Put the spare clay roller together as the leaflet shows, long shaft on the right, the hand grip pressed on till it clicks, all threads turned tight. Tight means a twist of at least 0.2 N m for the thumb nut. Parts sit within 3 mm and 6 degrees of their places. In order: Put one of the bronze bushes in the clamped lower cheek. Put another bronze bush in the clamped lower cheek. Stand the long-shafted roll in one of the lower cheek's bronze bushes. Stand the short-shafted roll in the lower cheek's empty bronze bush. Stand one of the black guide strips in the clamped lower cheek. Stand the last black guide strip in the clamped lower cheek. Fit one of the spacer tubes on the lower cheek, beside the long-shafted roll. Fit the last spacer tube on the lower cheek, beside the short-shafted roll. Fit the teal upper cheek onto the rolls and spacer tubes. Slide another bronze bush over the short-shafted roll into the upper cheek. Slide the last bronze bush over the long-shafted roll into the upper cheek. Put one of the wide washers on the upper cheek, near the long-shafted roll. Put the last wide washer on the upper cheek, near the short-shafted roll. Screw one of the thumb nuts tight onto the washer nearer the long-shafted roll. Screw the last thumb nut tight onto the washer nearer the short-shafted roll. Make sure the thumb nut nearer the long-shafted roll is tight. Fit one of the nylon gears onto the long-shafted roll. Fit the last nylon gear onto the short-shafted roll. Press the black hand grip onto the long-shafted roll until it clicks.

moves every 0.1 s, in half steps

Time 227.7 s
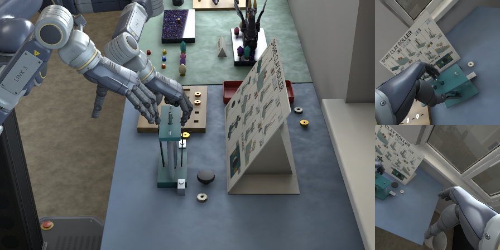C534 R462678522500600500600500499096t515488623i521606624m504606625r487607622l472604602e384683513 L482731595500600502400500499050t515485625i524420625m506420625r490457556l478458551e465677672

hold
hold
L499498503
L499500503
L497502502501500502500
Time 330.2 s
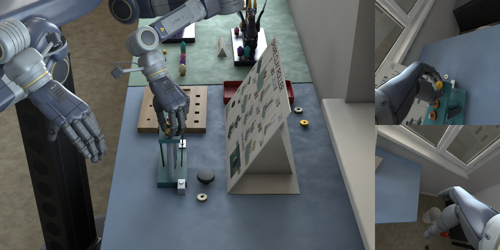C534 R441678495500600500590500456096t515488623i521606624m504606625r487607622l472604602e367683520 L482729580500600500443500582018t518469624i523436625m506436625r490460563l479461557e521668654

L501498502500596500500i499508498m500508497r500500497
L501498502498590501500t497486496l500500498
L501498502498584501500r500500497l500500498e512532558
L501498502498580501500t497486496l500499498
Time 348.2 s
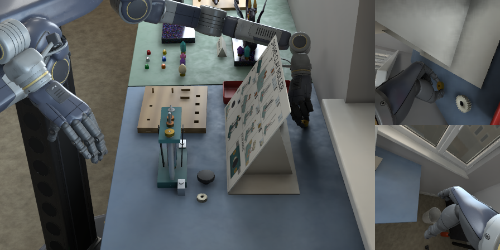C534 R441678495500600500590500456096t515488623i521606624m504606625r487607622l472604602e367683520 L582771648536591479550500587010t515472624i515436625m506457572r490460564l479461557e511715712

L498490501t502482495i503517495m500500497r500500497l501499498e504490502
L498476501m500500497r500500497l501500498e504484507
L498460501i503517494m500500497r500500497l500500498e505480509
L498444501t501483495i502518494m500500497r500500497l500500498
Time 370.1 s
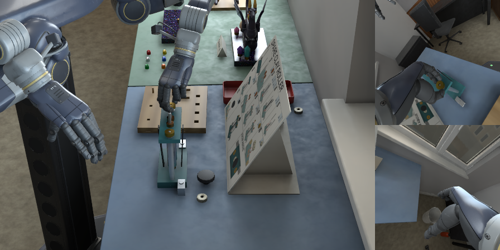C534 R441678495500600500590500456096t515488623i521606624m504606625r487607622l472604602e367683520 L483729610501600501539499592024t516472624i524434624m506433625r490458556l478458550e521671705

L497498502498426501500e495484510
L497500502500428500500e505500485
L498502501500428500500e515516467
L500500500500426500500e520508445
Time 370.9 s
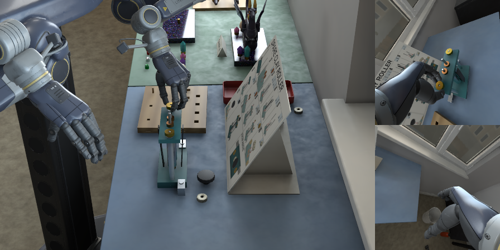C534 R441678495500600500590500456096t515488623i521606624m504606625r487607622l472604602e367683520 L482729610500600500428500569025t516473624i524434624m506433625r490459558l478458552e525665681

L500498500502394499500t499497501i500502501m500505500r500501508l501503508e479478344
L499500503502392499500t499501500e460464365
L499500503502412499500i500503501e459454410
L499498503502490499500t501496499i500499500m500500499r500500501l501500501
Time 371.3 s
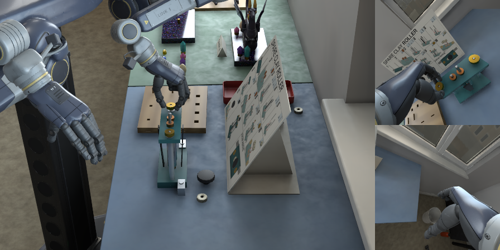C534 R441678495500600500590500456096t515488623i521606624m504606625r487607622l472604602e367683520 L482728609500600499401500512023t515474624i524436626m506436626r490460566l478461560e518658653

L499500506502568499500t501488498i499502499m500503498r500500498l501499498e516484568
L500500507500600500500t501484496i499504498m500505497r500500497e533518616
L501500506500602500500t500487496m500505498r500500497l501500497
L502500503500596500500t499487497i499504499m500506498r500500497l500500497
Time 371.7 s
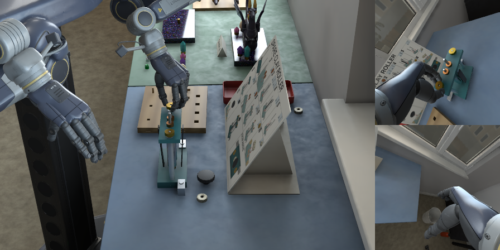C534 R441678495500600500590500456096t515488623i521606624m504606625r487607622l472604602e367682520 L482729610500600501432500574018t518470624i523436625m506437624r490460563l479461557e523661675

L501498502500592500500t498486496i499506498r500500497
L501498502498588501500t497486496m500506498r500500497l500500498
L501498502498580501500t497485495i499507498m500508497r500500497l500499498
L503498501498576501500l500499498
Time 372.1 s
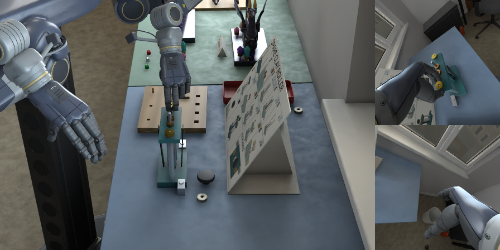C534 R441678495500600500590500456096t515488623i521606624m504606625r487607622l472604602e367683520 L482729611501600501489499599018t517469624i523436625m506436625r490460559l479460554e522669701

L503498501498574501500r500499497l500499498
L503498501497574502500e495540526
L503498501498574501500t497486495l500499498e503538501
L503498501498582501500
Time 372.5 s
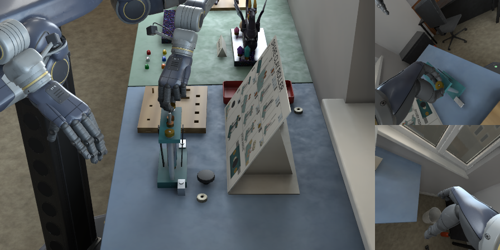C534 R441678495500600500590500456096t515488623i521606624m504606625r487607622l472604602e367683520 L482729611501600501544499590018t517469624i523436625m506437625r490459557l478459551e522677706

L502498499499592503500t496486496r500499499e518558454
L503498498499600503500
L502498499498606501500e520532410
L502498499500608500500
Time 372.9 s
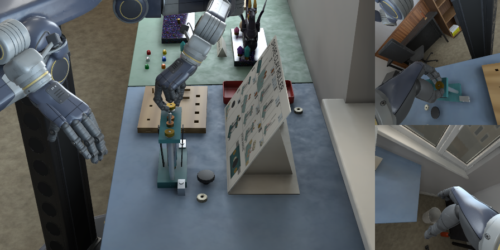C534 R441678495500600500590500456096t515488623i521606624m504606625r487607622l472604602e366683521 L482729611500600500594500534018t516469624i523436625m506436625r490458556l478458551e526688693

L501498497500608500500t497487496i500507498m500508497r499499500e510506386
L501498497501608502500t499494498i500503499m500504499r500499500e503498390
L499498498501608502500t501500500i499500500m500501500r500501500e496472394
L499498498500552500500t500502500i499498500m500499500r500501500e497462450
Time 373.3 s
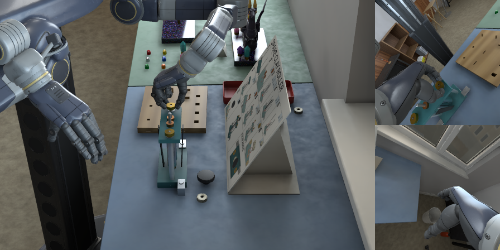C534 R441678495500600500590500456096t515488623i521606624m504606625r487607622l472604602e367683520 L482729610500600500592500460020t517470624i523435625m506435625r490458556l478458551e526686669

L500498500500464500500t499502500i500498500m500498500e504482537
L500498504500410500500t499502500i500499500
L499498506498394501500
L499498503498392501500
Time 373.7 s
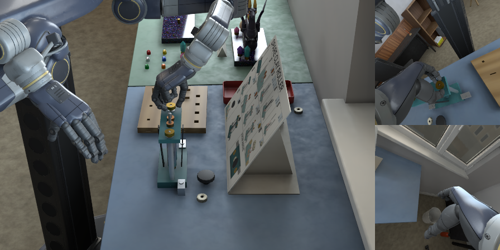C534 R441678495500600500590500456096t515488623i521606624m504606625r487607622l472604602e367683520 L483729610501600500597499524024t516472624i523433625m506433625r490458556l478458551e527685684

L498498501500394500500e486480603
L498498501500396500500
L497500502498400501500e475442574
L498500504498408501500
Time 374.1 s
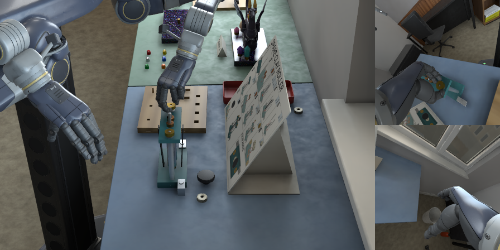C534 R441678495500600500590500456096t515488623i521606624m504606625r487607622l472604602e367683520 L483729610501600500553499585024t516473624i523433625m506433625r490458556l478458551e523677703

L498498504499420503500i500501500r500500501l500501501e479434527
L497498502499428503500t500501500m500499500r500500503l500501503e491468508
L497500502500430500500i500499500r500500504l500501503e505506490
L498500501500428500500i500499500r500501502e517538466
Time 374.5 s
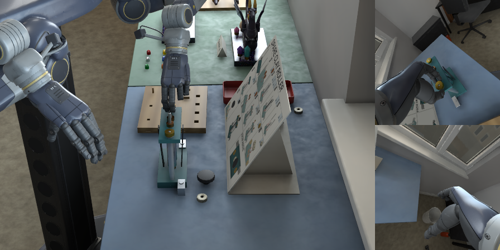C534 R441678495500600500590500456096t515488623i521606624m504606625r487607622l472604602e367683520 L482729611500600501501499600025t516473624i523433625m506433625r490459559l478460554e521669706

L500500500500426500500r500500502l500500502e524538443
L501500502500422500500r500500502
L500498500499414498500r500500502
L500498500501410497500r500500502l501500502
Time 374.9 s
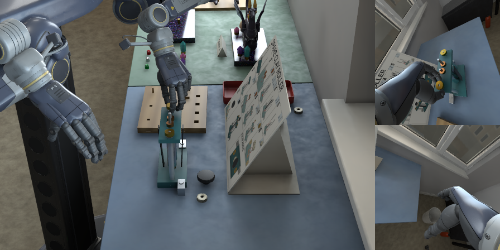C534 R441678495500600500590500456096t515488623i521606624m504606625r487607622l472604602e367683520 L482729610500600500443500582026t516473624i523433625m506432625r490459562l478460555e525672689

L500498500502402499500t499501500r500500502e495466343
L501500502502394499500t499497500i500504500m500504500r500501504l501501504e472446344
L499500503502392499500t500496500m500505500e451430363
L499496503501406497500t501500500i500499500m501500500e455452401
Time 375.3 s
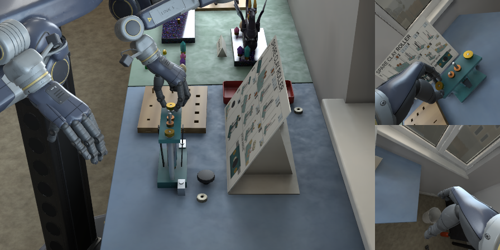C534 R441678495500600500590500456096t515488623i521606624m504606625r487607622l472604602e367683520 L482729610500600499402500520022t514473624i523436625m506436625r490460566l479461559e520661658

L499496503501482497500t501496499i500500499m500500499l500501500
L500500504503562501500t502489497i500503499m500503498r500500497l500500497
L501502506501600502500t501484495i499507498m499507497l501500497
L501500506500606500500r500500497
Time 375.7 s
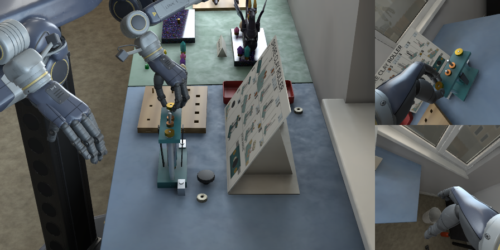C534 R441678495500600500590500456096t515488623i521606624m504606625r487607622l472604602e367682520 L482729610499600500420500560018t517470623i523437624m506436624r490460563l479461557e522660666

L502498503500600500500t499485496i499505499m500506498r500500497l501499498
L502500503500594500500t497486496l500500498e497534648
L502500503500586500500i499506498r500500497l500500498
L502500503498578501500r500500497l500500498
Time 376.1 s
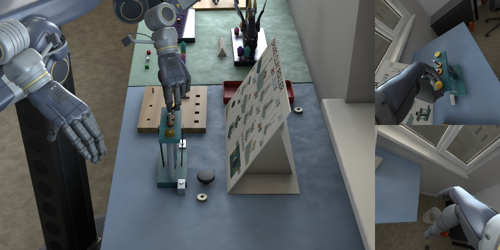C534 R441678495500600500590500456096t515488623i521606624m504606625r487607622l472604602e367683520 L482729610500600501475499597018t517469623i523437625m506436624r490460560l479460555e523667696

L503500501498572501500
L504498500498572501500t497487496r500499498l500499498
L504498500498572501500e496532524
L504498500498572501500e502534503
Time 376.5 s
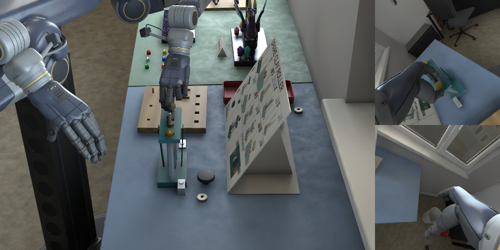C534 R441678495500600500590500456096t515488623i521606624m504606625r487607622l472604602e367683520 L482729611501600500529499596018t517469624i523437624m506436624r490459558l479459552e521674706

L504498500498578501500r499499499l500499499
L503498498499588503500
L503498498499598503500e521552431
L503498498500604500500t496487496r500499499
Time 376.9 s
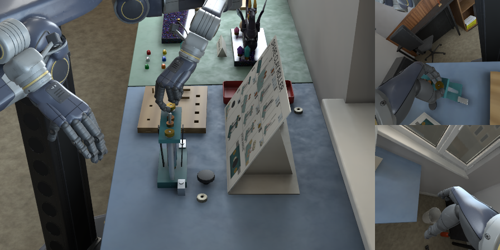C534 R441678495500600500590500456096t515488623i521606624m504606625r487607622l472604602e367682520 L482729611500600500583500556018t517469623i523436624m506436625r490459557l478459552e524685698

L502498499500608500500e518518400
L501498497501608502500
L501498497501608502500t498493498i500504499m500504499e504502387
L499498498499608503500t501499500i500501500m500501500e496486390
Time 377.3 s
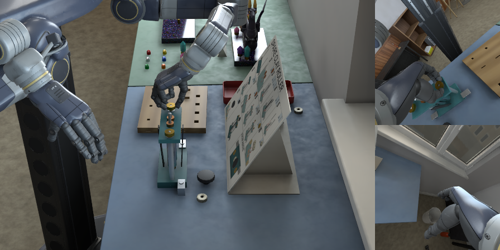C534 R441678495500600500590500456096t515488623i521606624m504606625r487607622l472604602e367682520 L483729611500600500598500478019t516469623i524436625m506435625r490458556l478459551e527688676

L499498498501588502500t501502500i500499500m500499500e493476415
L499498498500546500500i500498500
hold
hold
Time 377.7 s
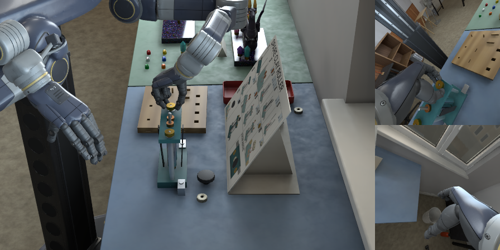C534 R441678495500600500590500456096t515488623i521606624m504606625r487607622l472604602e366682521 L482729610500600500587500450022t517471623i524433625m506434625r490458556l478459551e526685665

Li499501500
hold
L498498501500496500500
L498498504500460500500i500502499e506498536
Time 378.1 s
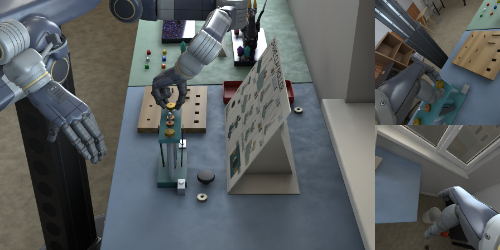C534 R441678495500600500590500456096t515488623i521606624m504606625r487607622l472604602e366682521 L482729610500600500589500454022t517471623i523433625m506434625r490458556l478459551e526685665

L498500504500416500500
L500498504500396500500e505504605
L500496504498394501500e497496605
L499498503500394500500e490486607
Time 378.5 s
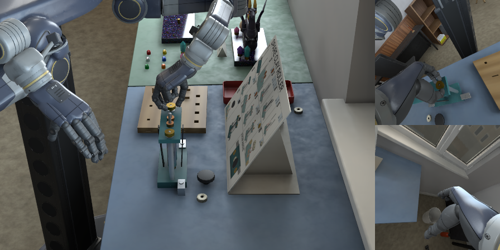C534 R441678495500600500590500456096t515488623i521606624m504606625r487607622l472604602e366682521 L483729610500600500596500530022t517471623i524434624m506434625r490458556l478459551e527685685

L498500501500394500500e483474599
L498500501498396501500i499502500
L499498503498400501500e474436572
L499498503498412501500
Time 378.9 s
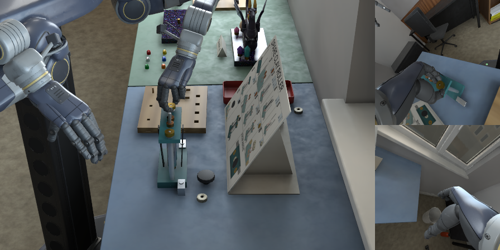C534 R441678495500600500590500456096t515488623i521606624m504606625r487607622l472604602e367683520 L483729610500600500548499588023t517472624i523434625m506434625r490458556l478459551e522675704

L497500502498424501500e482438520
L497500502500430500500e494478499
L498500501501430502500e507504484
L501500502500426500500e513496464
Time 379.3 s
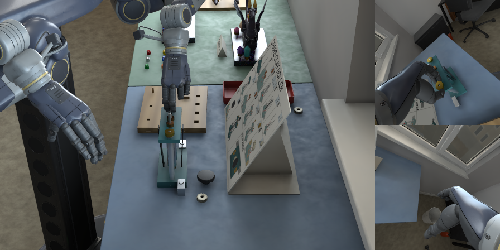C534 R441678495500600500590500456096t515488623i521606624m504606625r487607622l472604602e367683520 L482729610500600501496499600023t517472624i523435625m506434625r490458556l478459551e521668705

L499498503500424500500
L498498501500422500500
L500498500499416498500e513468384
L500498500499410498500i501501499e502462362
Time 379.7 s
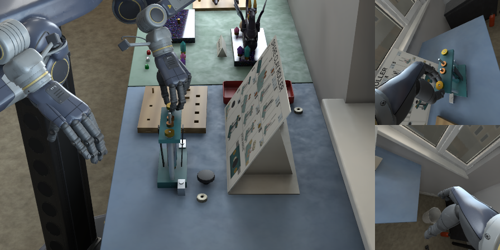C534 R441678495500600500590500456096t515488623i521606624m504606625r487607622l472604602e367683520 L482729610500600500440500580023t517472624i523435624m506434625r490458556l478459551e524663687

L500500500500402500500
L500500500500396500500t499502501i501497501m500504501r500502510l501502508e474484347
L498498501502392499500t500496500i500499501m500502500r500502509
L499498503502418499500t500489497i499503500m500504498r500500504l500501504e470490413
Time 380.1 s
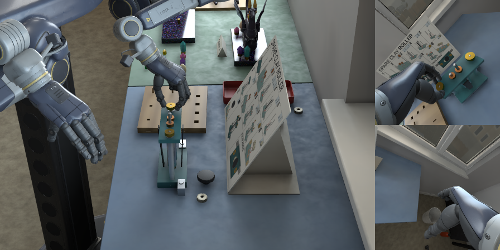C534 R441678495500600500590500456096t515488623i521606624m504606625r487607622l472604602e367683520 L482729610500600499401500517023t515473624i524434625m506436625r490460565l479461558e520660657

L498502504503500501500t501483495i499507498m500505497r500500497l500500498
L500502504501572502500r500500497e520488579
L501500506501602502500t502485496i500505499m500507498r500500497l501499498e532508626
L501500506500606500500r500500497l501499498
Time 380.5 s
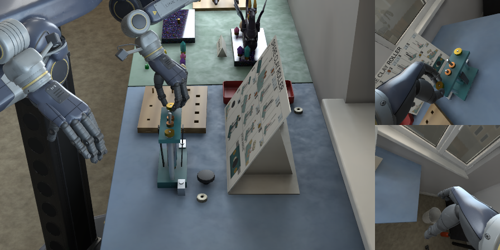C534 R441678495500600500590500456096t515488623i521606624m504606625r487607622l472604602e367682520 L482729610500600500422500562018t517470624i524437624m506437624r490460561l479460555e522658668

L501500502500600500500i499505499l501499498
L501500502501594502500t498486496r500499497l500500498e498538646
L499500503499586503500
L499500503497578502500t497486496r500499498l500500498e481528596
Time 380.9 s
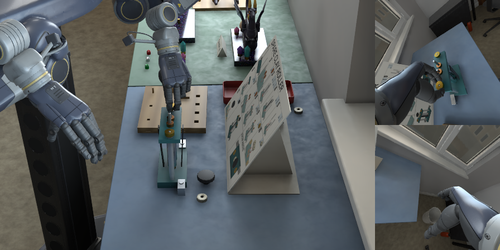C534 R441678495500600500590500456096t515488623i521606624m504606625r487607622l472604602e367683520 L482729610500600501478499597018t517470624i523437624m506437625r490459558l479460553e523666697

L501500502497574502500
L503498501497572502500
L503498501497572502500i499506498r499499499l500499499e500560519
L503500501498572501500
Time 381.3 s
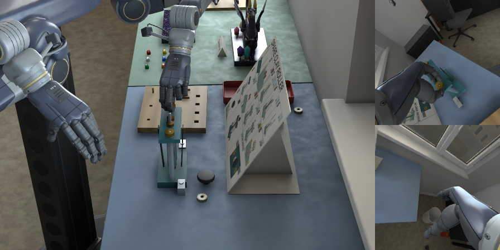C534 R441678495500600500590500456096t515488623i521606624m504606625r487607622l472604602e367683520 L482729611500600501531499595018t517470624i523437624m506437625r490458556l478459551e521674706

L503500501498580501500
L502498499498592501500
L502500499498600501500
L502500499498606501500e519532413
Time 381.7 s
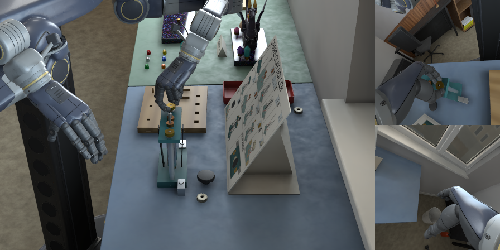C534 R441678495500600500590500456096t515488623i521606624m504606625r487607622l472604602e367683520 L482729610501600501585499553018t517469624i523436624m506437625r490458556l478459551e525688697

L502498499499608503500
L500498500499608503500t497488496r500499500e510502393
L500500500499608503500t498494499i500503500m500503499
L500500500498608501500t501500500i500499500m500501500r500501500e496476397
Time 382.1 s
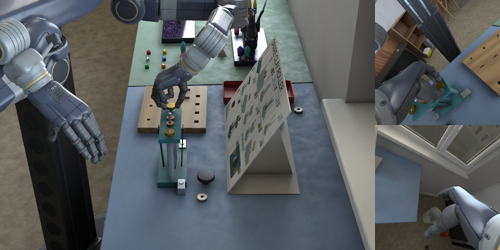C534 R441678495500600500590500456096t515488623i521606624m504606625r487607622l472604602e367683520 L482729610500600500597500474019t516470624i524436625m506436625r490457556l478459551e527689675

L500500500498552501500t501502500i500499500m500499500r500501500e498462454
L498500501500464500500t500502500i500498500m500499500
L500500504500410500500
L500498504498394501500
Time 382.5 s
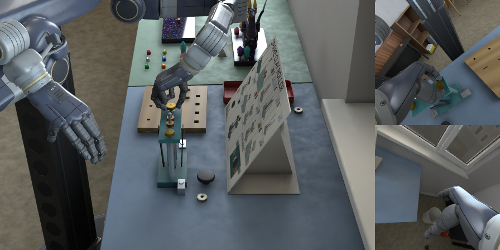C534 R441678495500600500590500456096t515488623i521606624m504606625r487607622l472604602e366682521 L483729610501600501600499503023t517472624i524433625m506434625r490458556l478459551e527686678

L499498503498392501500e493500610
L498498501498392501500
L498498501498396501500e479466592
L498498501498400501500
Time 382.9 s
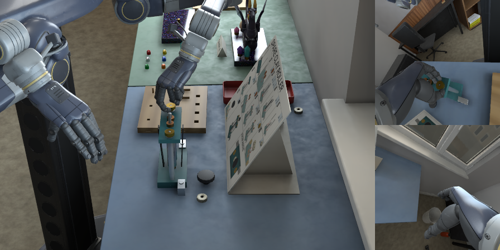C534 R441678495500600500590500456096t515488623i521606624m504606625r487607622l472604602e367683520 L483729610500600500567499574023t516472624i524433625m506434625r490458556l478459551e524683699

L499498503500406500500m500499500l500500501
L498498504498418501500i500501500
L497500502498426501500i500502500e488450507
L497500502500428500500e502488485
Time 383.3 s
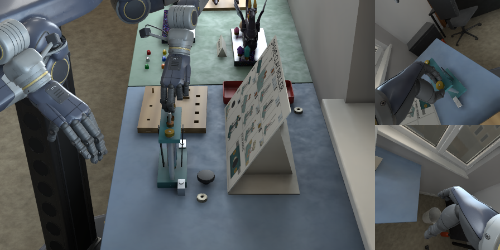C534 R441678495500600500590500456096t515488623i521606624m504606625r487607622l472604602e367683520 L482729610500600500513500599024t516472624i524434625m506433625r490458556l478459552e520669707

L498500501500426500500e512498467
L501500502500426500500
L499498503500422500500
L498498501500416500500
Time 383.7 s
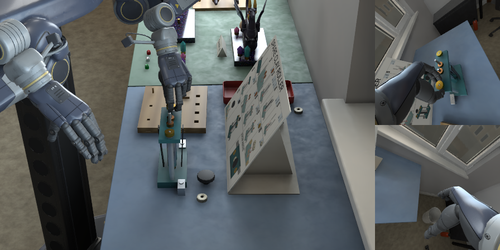C534 R441678495500600500590500456096t515488623i521606624m504606625r487607622l472604602e367683520 L482729611500600500456500590023t516472624i524434625m506433625r490458556l478459552e523667695

L500498500500412500500i499501499e507466366
L500500500500404500500
L498500501500396500500t499501500i500503500m500504500r500502510l501502508e478480345
L498500501502394499500t500495499i500500501m500503499r500501509l501502507e465482362
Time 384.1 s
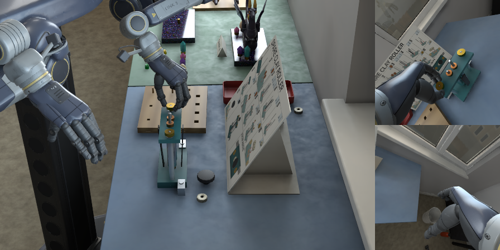C534 R441678495500600500590500456096t515488623i521606624m504606625r487607622l472604602e367683520 L482729610499600499407500538023t516473624i524436625m506435625r490460562l478460556e522661665

L499498503502408499500t500488497i500503499m500505498r500500504l501501503e457474400
L499498503502482499500t501482495i499505498m500506497r500500497l501500498
L500500504501560502500r500500497
L501500506501598502500t503484496i499505499m500507498r500500497l501499498
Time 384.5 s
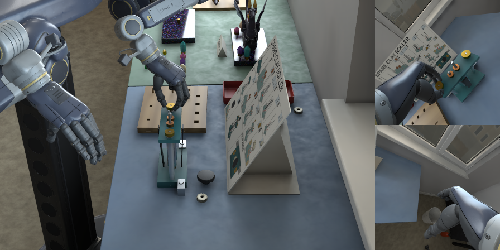C534 R441678495500600500590500456096t515488623i521606624m504606625r487607622l472604602e367683520 L482729610500600500409500541018t515470624i523437624m506437624r490460561l479460556e520658659

L503500505500606500500r500500497l501499498
L501500502500602500500t500485496l500500498e516528657
L499502503501596502500m500505498r500499497l500500498
L499500503499588503500e485530629
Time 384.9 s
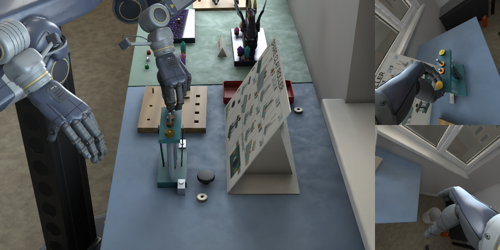C534 R441678495500600500590500456096t515488623i521606624m504606625r487607622l472604602e367683520 L482729610500600501461499592018t517470624i523437625m506437625r490459558l479460553e524663690

L501500502498578501500t497486495i499506498r500499498l500499498
L501500502498574501500
L501500502497572502500
L503500501497572502500t498486496r500499499l500499499e496540528
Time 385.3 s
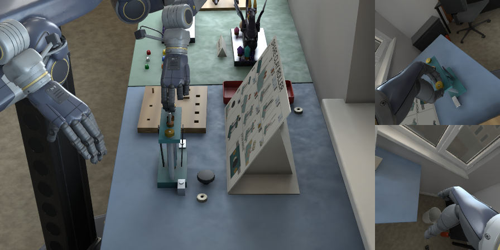C534 R441678495500600500590500456096t515488623i521606624m504606625r487607622l472604602e367683520 L482729610501600501515499599018t516470624i523437624m506437625r490459557l478459552e521669705

L503498501498572501500e504540507
L503498501498578501500
Re501500497 L502500499499590503500e520568460
L502500499499598503500
